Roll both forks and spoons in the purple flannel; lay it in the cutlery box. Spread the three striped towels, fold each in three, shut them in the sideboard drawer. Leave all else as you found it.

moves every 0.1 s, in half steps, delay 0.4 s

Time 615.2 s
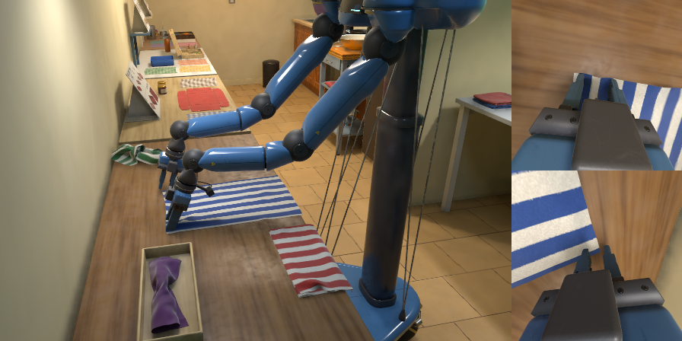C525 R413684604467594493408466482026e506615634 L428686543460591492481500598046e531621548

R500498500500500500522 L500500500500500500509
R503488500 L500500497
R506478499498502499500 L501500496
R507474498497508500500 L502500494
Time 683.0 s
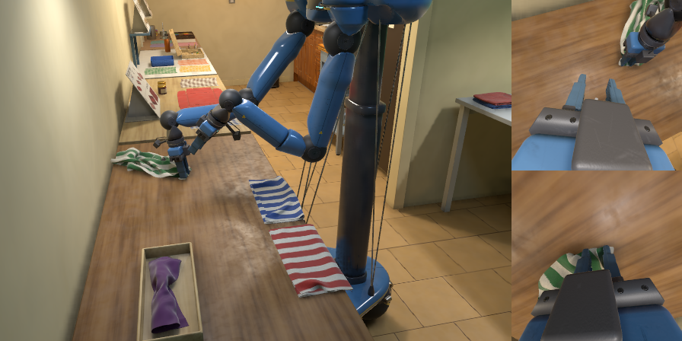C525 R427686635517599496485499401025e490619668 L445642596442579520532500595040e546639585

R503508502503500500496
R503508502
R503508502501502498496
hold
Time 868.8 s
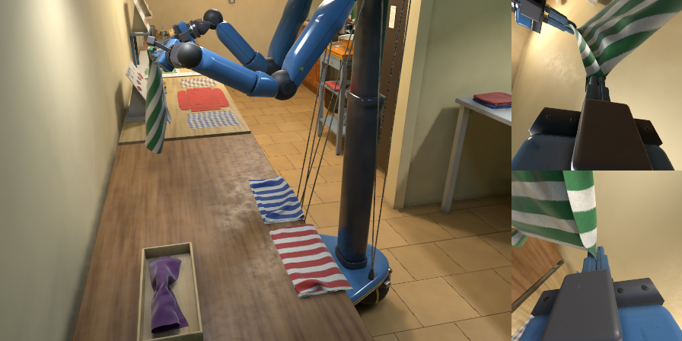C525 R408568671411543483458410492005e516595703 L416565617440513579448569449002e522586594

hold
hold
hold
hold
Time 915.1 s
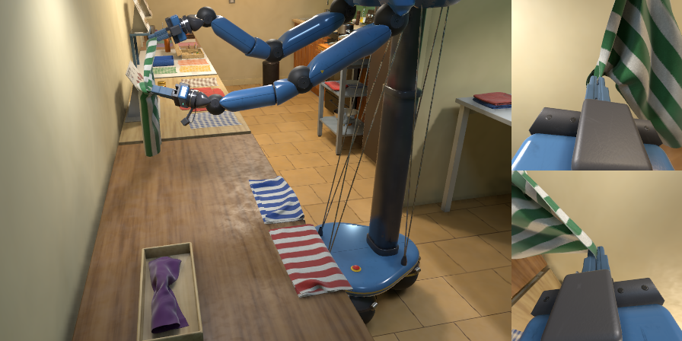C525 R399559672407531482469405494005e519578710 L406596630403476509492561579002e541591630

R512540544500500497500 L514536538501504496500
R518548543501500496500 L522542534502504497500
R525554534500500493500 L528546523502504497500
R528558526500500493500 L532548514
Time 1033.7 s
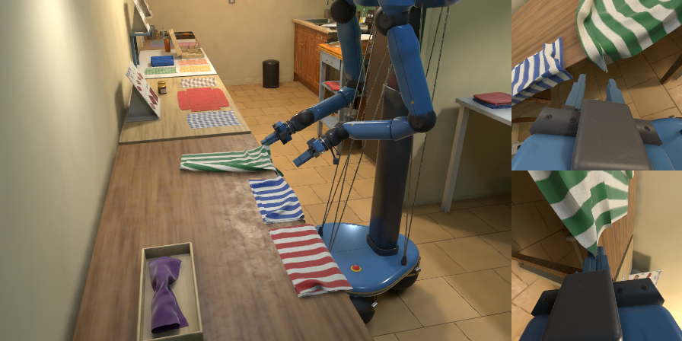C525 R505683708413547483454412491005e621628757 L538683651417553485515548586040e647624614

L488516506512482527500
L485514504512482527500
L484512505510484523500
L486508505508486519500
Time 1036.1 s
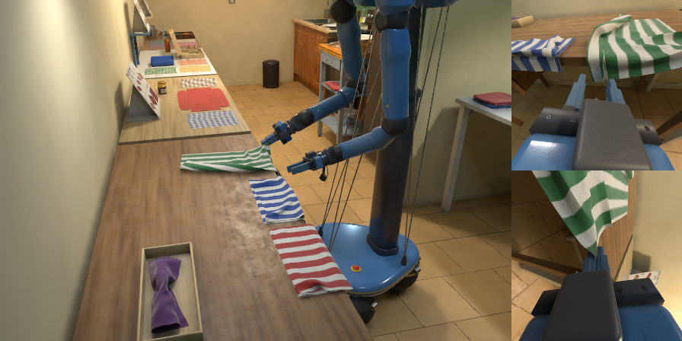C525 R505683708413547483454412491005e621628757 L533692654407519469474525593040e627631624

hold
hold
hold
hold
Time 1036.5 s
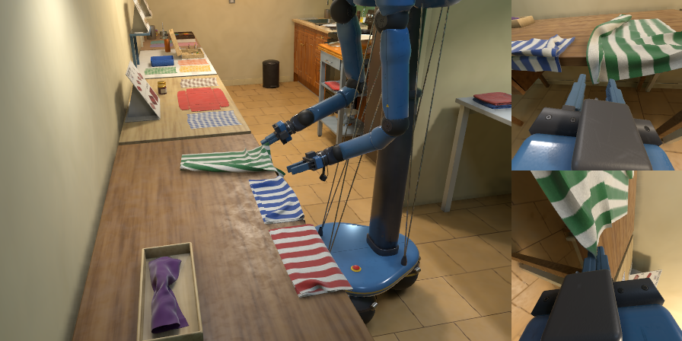C525 R505683708413547483454412491005e621628757 L533692654407519469474525593040e627631624

hold
hold
hold
hold
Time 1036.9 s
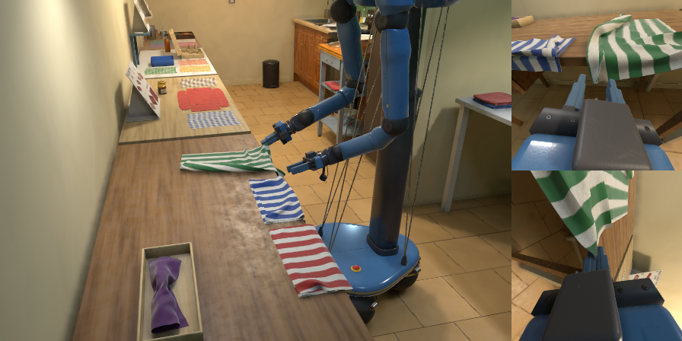C525 R505683708413547483454412491005e621628757 L533692654407519469474525593040e627631624

hold
hold
hold
hold
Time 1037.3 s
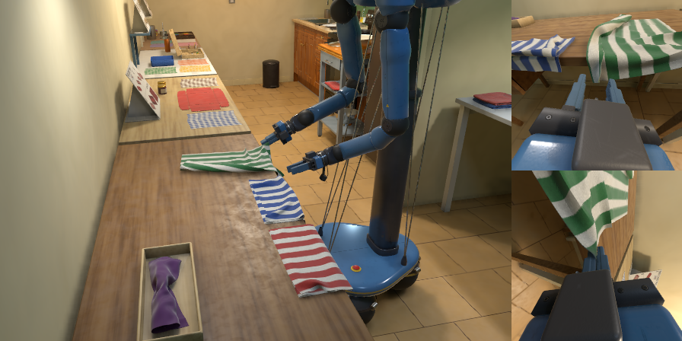C525 R505683708413547483454412491005e621628757 L533692654407519469474525593040e627631624

hold
hold
hold
hold
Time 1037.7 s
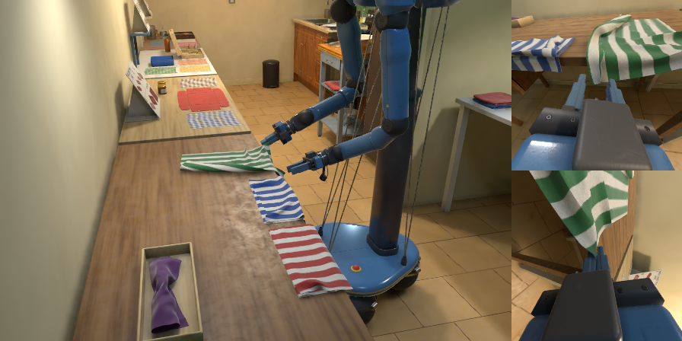C525 R505683708413547483454412491005e621628757 L533692654407519469474525593040e627631624

hold
hold
hold
hold
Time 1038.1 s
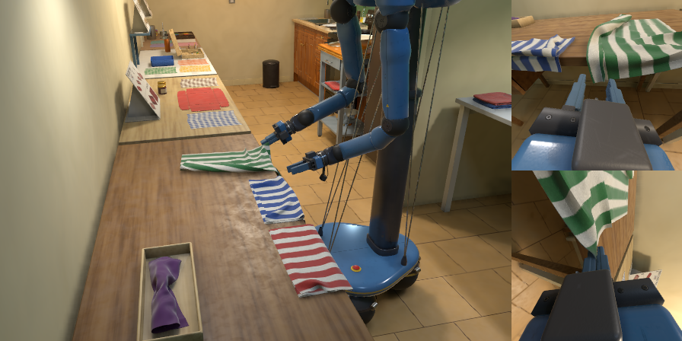C525 R505683708413547483454412491005e621628757 L533692654407519469474525593040e627631624

hold
hold
hold
hold
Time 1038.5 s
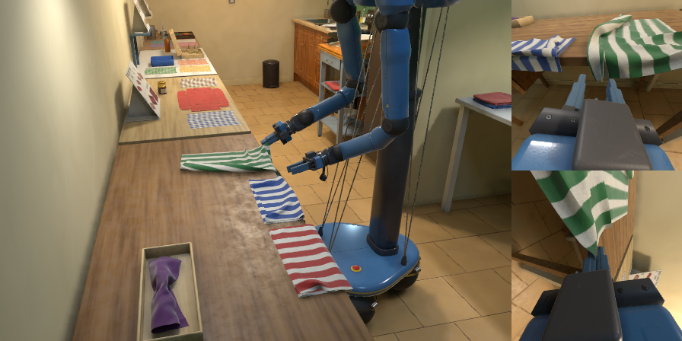C525 R505683708413547483454412491005e621628757 L533692654407519469474525593040e627631624

hold
hold
hold
hold
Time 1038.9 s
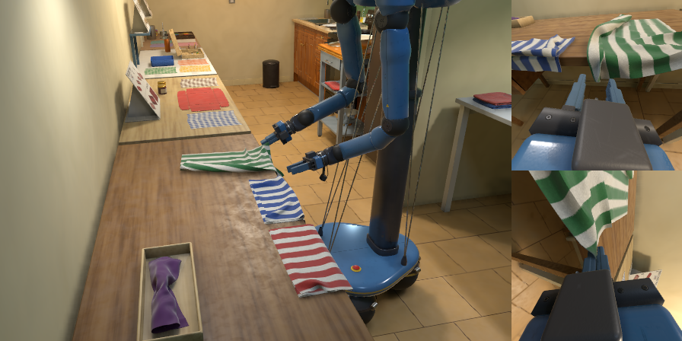C525 R505683708413547483454412491005e621628757 L533692654407519469474525593040e627631624

hold
hold
hold
hold
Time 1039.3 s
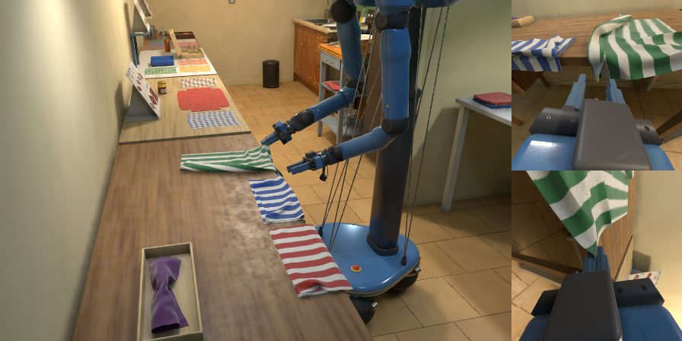C525 R505683708413547483454412491005e621628757 L533692654407519469474525593040e627631624

hold
hold
hold
hold
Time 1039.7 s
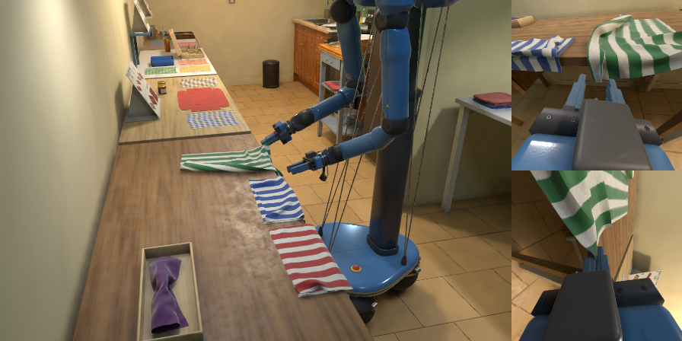C525 R505683708413547483454412491005e621628757 L533692654407519469474525593040e627631624

L496500499
L490502497
L484506495
L479506494
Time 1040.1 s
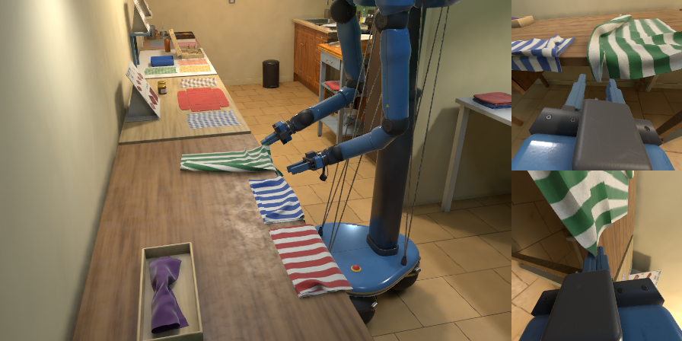C525 R505683708413547483454412491005e621628757 L533692654407519469474525593040e627631624

L476506495
L478506493
L478508493
L479508494
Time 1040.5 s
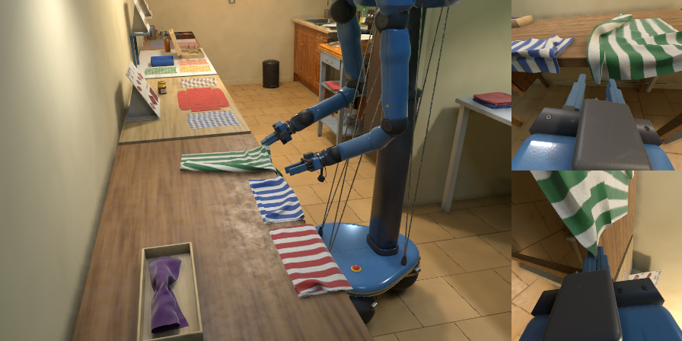C525 R505683708413547483454412491005e621628757 L530693653407519469474525593040e627631625

L482504497
L490502497
L496500499
hold
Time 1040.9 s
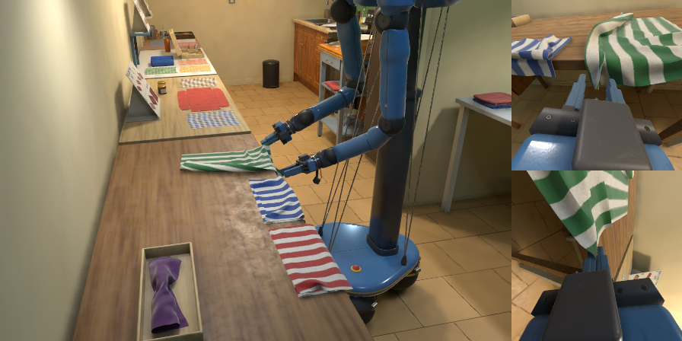C525 R505683708413547483454412491005e621628757 L524694652407519469474525593040e625632629

hold
L500500500
hold
hold
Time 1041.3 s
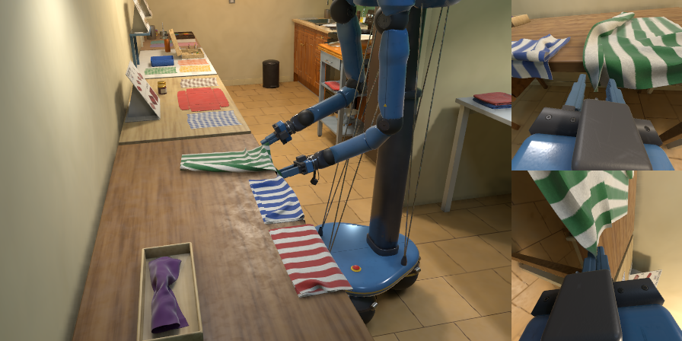C525 R505683708413547483454412491005e621628757 L523695652407519469474525593040e624632630

hold
hold
hold
hold
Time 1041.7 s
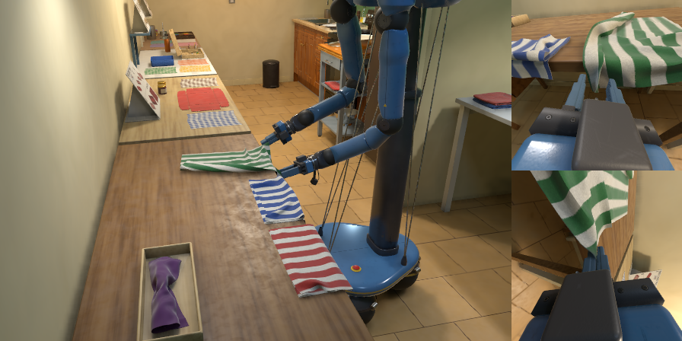C525 R505683708413547483454412491005e621628757 L523695652407519469474525593040e624632630

hold
hold
hold
hold
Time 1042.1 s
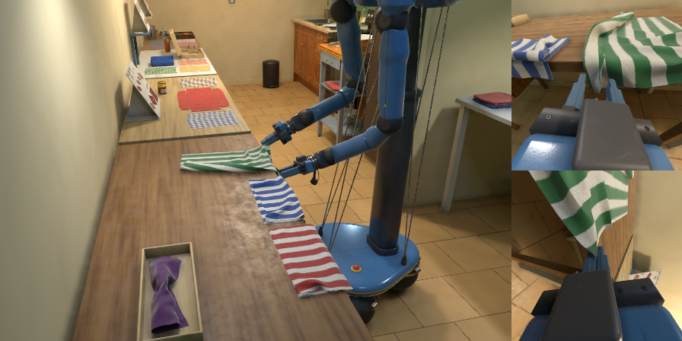C525 R505683708413547483454412491005e621628757 L523695652407519469474525593040e624632630

L500500500500500500460
hold
hold
hold
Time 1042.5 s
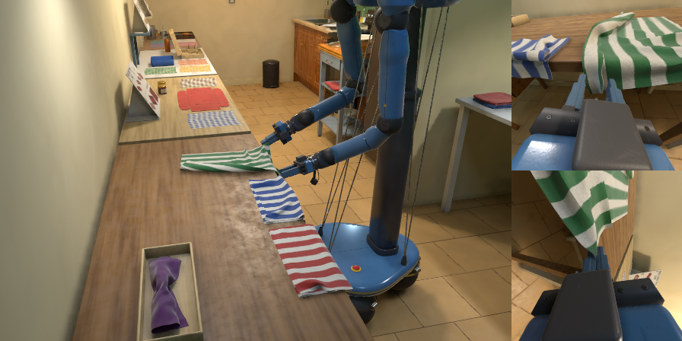C525 R505683708413547483454412491005e621628757 L523695652407519469474525593040e624632630

hold
hold
hold
hold
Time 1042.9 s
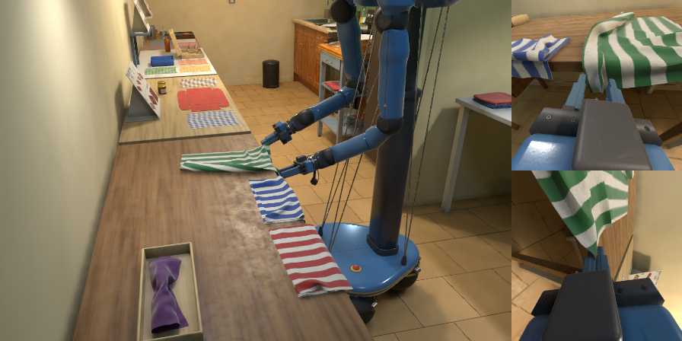C525 R505683708413547483454412491005e621628757 L523695652407519469474525593036e624632630

hold
hold
hold
L499500502
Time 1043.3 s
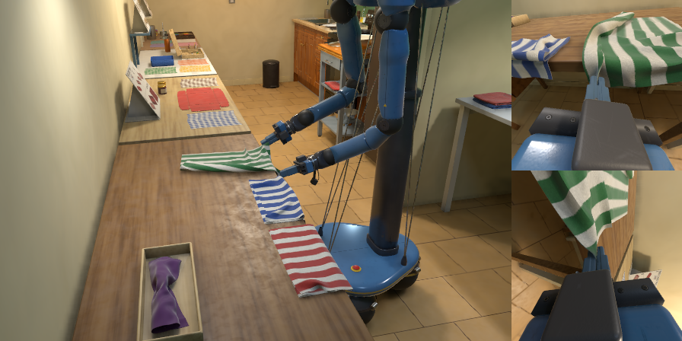C525 R505683708413547483454412491005e621628757 L523695652407519469474525593002e624632630

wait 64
L500496500504500501500
L501494498509500502500
R500498500 L502490497513500502500
R502496501 L505486496520500503500
R502496501 L506480495526500505500
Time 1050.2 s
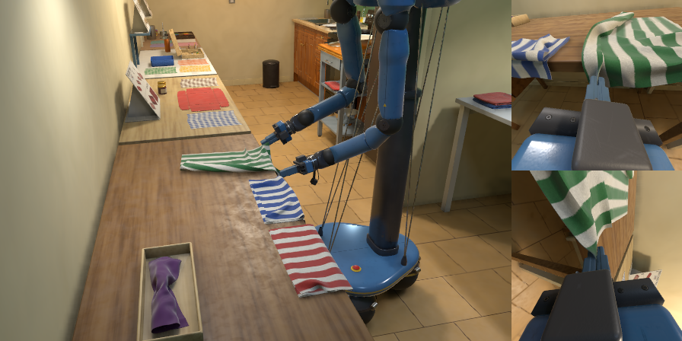C525 R505683708413547483454412491005e621628757 L523695652407519469474524593002e624632630

R500496500 L505478494529502504500
R500494500 L505478494529502504500
R500492500 L505478494531500506500
R502492501 L503478492532500504500
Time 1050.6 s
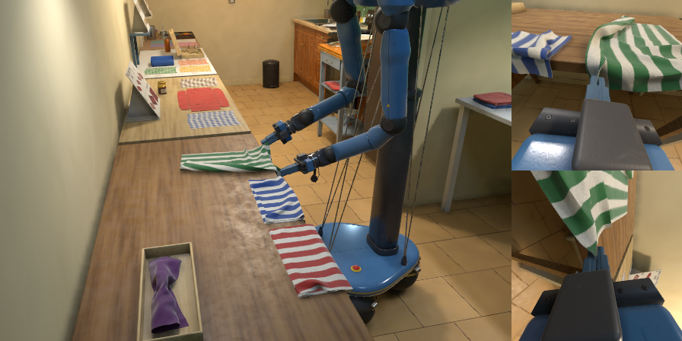C525 R505683708413547483454412491005e621628757 L523692651407522471473512596002e627632628

R502492501 L503478492530500503500
R500492500501500498500 L503480492530500500500
R500490500 L500480493530500500500
R500490500 L499482492530498500500
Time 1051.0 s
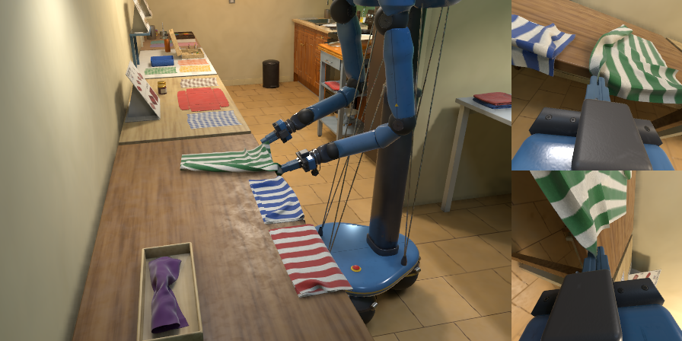C525 R505681708413547483454412491005e621628757 L524687650406525478474485595002e635630623

R500490500 L497484490531498498500
R500488500500500497500 L497482490531498498500
R500486500 L497480490531498498500
R500484500 L497482490531500498500
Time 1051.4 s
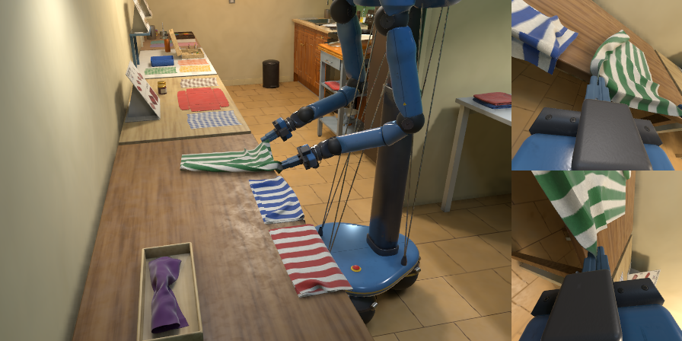C525 R505679708414547483454412491005e622627758 L525682648406530484473464589002e642628622

R500482500501500498500 L494480491531500498500
R500482500 L494478491531498498500
R500482500 L494478491530498500500
R498482499 L493478490528498499500
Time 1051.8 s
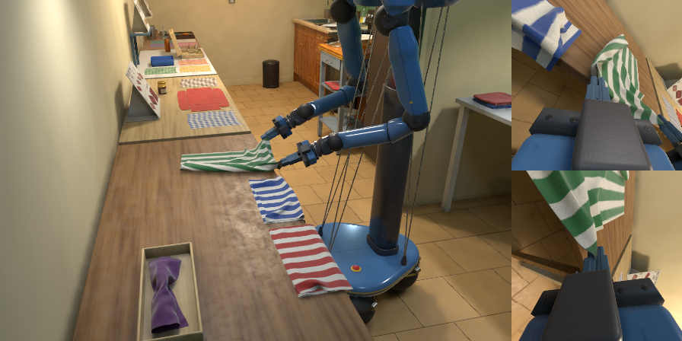C525 R505677708414548483452413491005e622627758 L524679646407534490472446579002e646627624

R497482500 L493478490525498496500
R496482499 L492476491524498498500
R493480500 L490476490522498497500
R488478499 L487476488522496497500
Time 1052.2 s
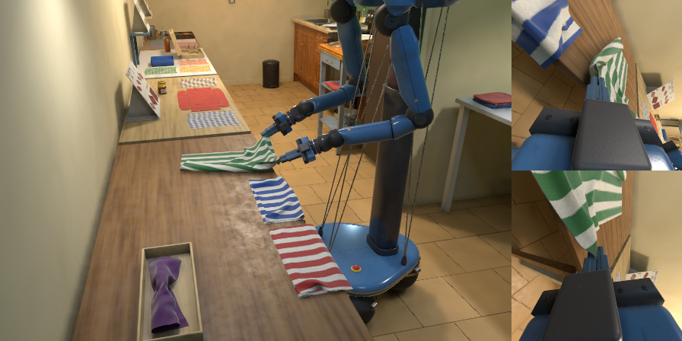C525 R505672708415549483452413490005e623627758 L522674643407537498470428562002e651626629

R484474498 L481472488525496496500
R476468495501500498500 L475466486529498494500
R469464494 L468458483529498494500
R465458494 L465456484529496494500
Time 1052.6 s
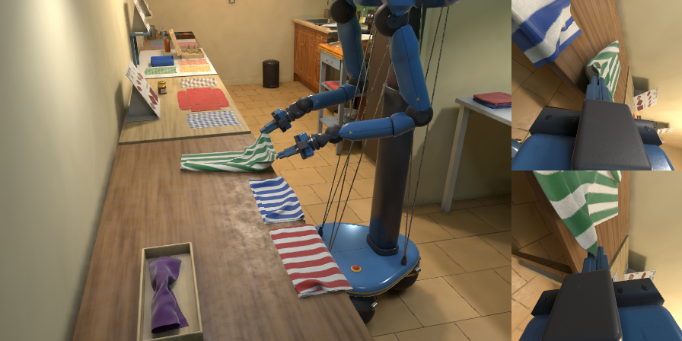C525 R504668708415549483452413490005e623627757 L520668641408539503467419548002e651626634

R465458494 L461454486532496494500
R463456492 L460454487531496496500
R474468495 L473468492521498496500
R490486497 L491486496
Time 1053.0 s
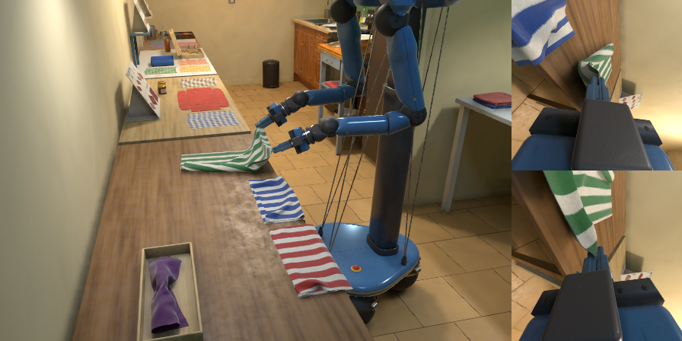C525 R499661707415550483451413490005e620629755 L514661638409542509463412531002e648627638

hold
hold
hold
hold
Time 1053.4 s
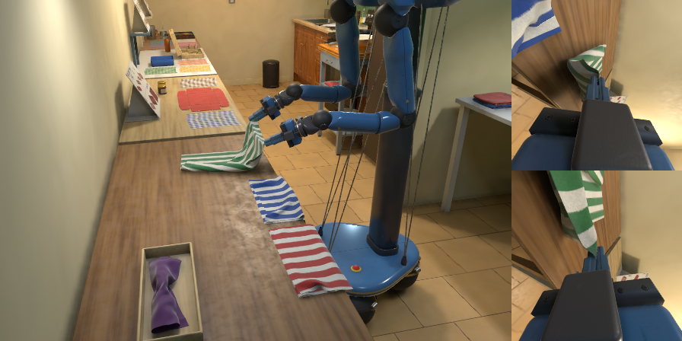C525 R492653705415550483451413490005e613631751 L507653636411543515459410514002e639630640

hold
R497502500
hold
hold
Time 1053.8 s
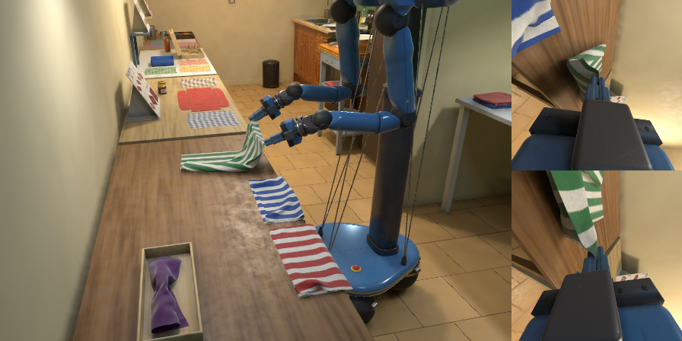C525 R492653705415550483451413490005e613630751 L508653636411543515459410514002e639630640

hold
hold
hold
hold
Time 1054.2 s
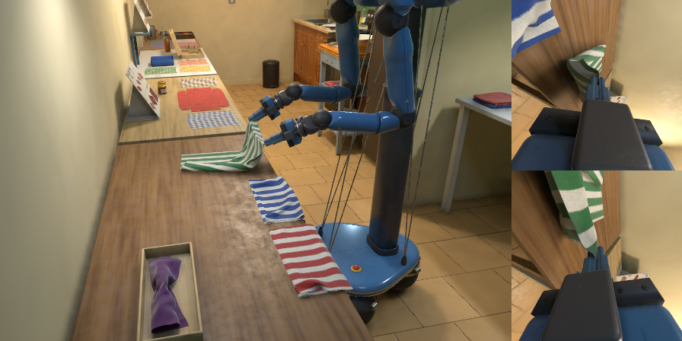C525 R492653705415550483451413490005e613631751 L508653636411543515459410514002e639630640

hold
R481476496499500502500 L479476494503498502500
R460452493499500504500 L457452490506498502500
R447444490499500504500 L445442486506498502500
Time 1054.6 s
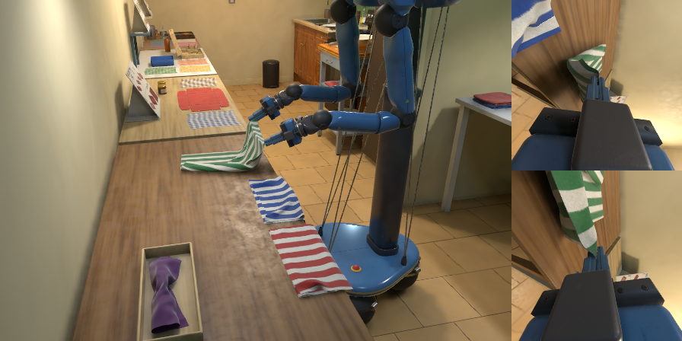C525 R492653705415550483451413490005e613631751 L508653636411543515459410514002e639630640

R440440487499500504500 L439438484
R437436488498500506500 L436434485502500504500
R435432486498500506500 L436432485502500504500
R432430487499502504500 L434432485502498504500
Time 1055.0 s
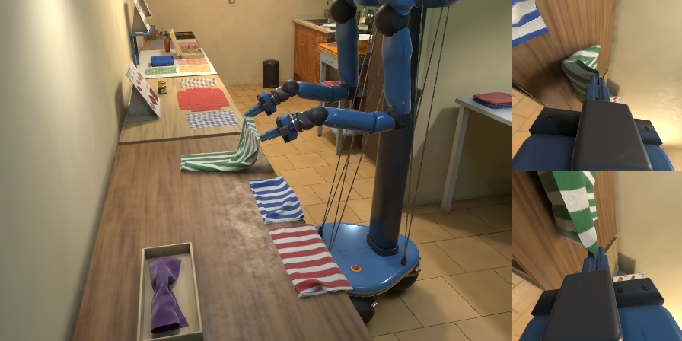C525 R486647704414548483453412491005e609631748 L502646634410541515460409511002e634631639

R432430487499502504500 L432430484502498504500
R431432485498500506500 L432432484502500504500
R432434487500500507500 L434434485502498504500
R435434486501500506500 L435434486502498504500
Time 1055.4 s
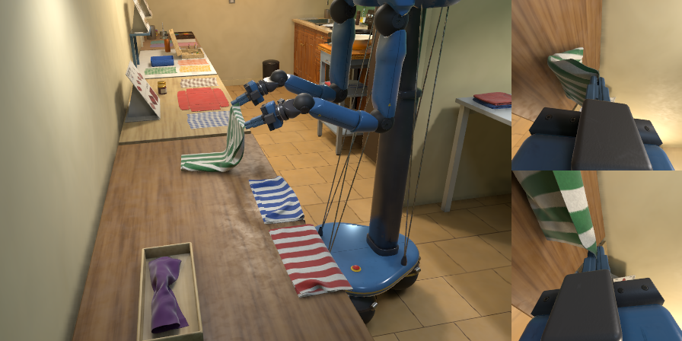C525 R471632701412544482457410492005e595633742 L487632631409539516462408509002e618633636

R437436488499500504500 L438436486502498504500
R438436489498500506500 L438436486501498506500
R438436489498500506500 L438436486501498506500
R438438486499500504500 L438436486501498506500
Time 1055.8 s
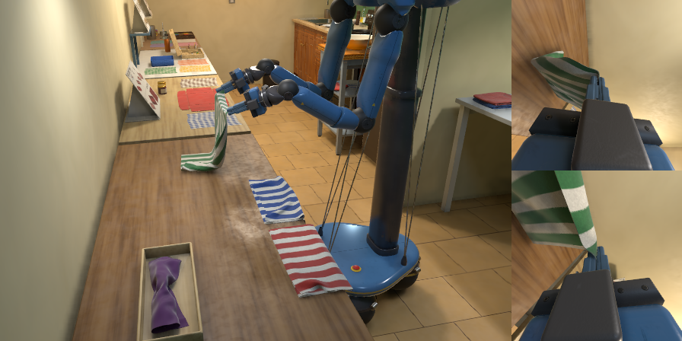C525 R454615698410540482461408492005e573629733 L470615628408536515465407507002e594630632

R438438486499500504500 L437436488501498506500
R437438488499500504500 L437436488501498506500
R437436488498500506500 L438436486501498506500
R437436488498500506500 L438436486501498506500
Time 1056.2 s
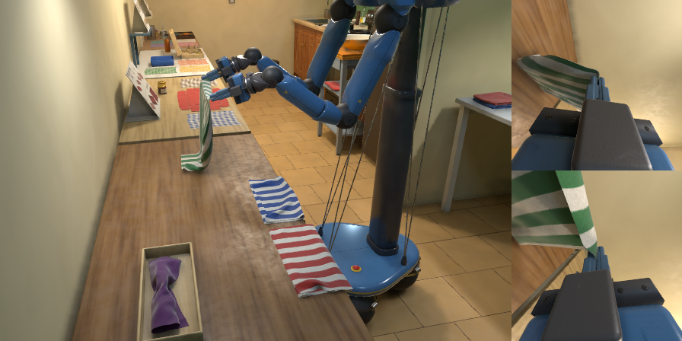C525 R440601695409536482464407493005e557623728 L456601625406532515468405506002e578623629

R437438488499500504500 L437438488501498506500
R435438486499500504500 L435438486501498506500
R435440486499500504500 L436440485
R435440486499500504500 L436440485500498503500
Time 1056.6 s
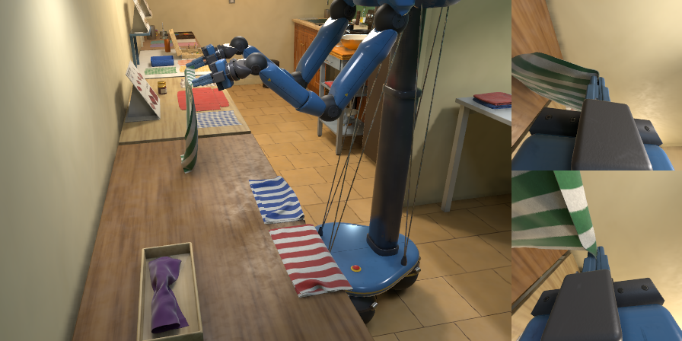C525 R425587692407533482468405494004e542613724 L441587622405529514472404505002e562614626

R435440486 L435440486499498504500
R435440486500500503500 L437440488499500504500
R437442488499500504500 L438440486
R443446490 L442446487500500503500
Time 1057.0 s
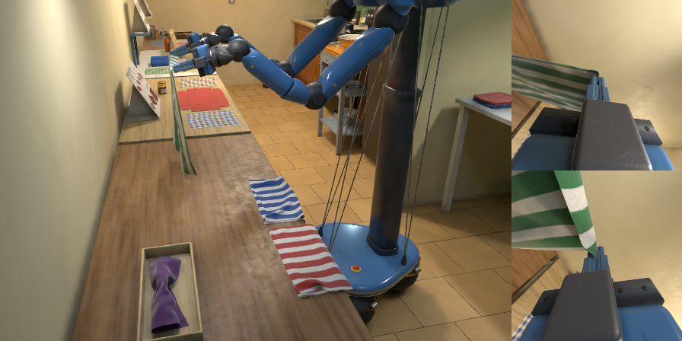C525 R412576690407530481470405494005e532603721 L428575619404526513474404505002e552604624

R452454491 L451454488
R468468493 L466468492
R481482496499500502500 L481482496
R493492500 L494492498
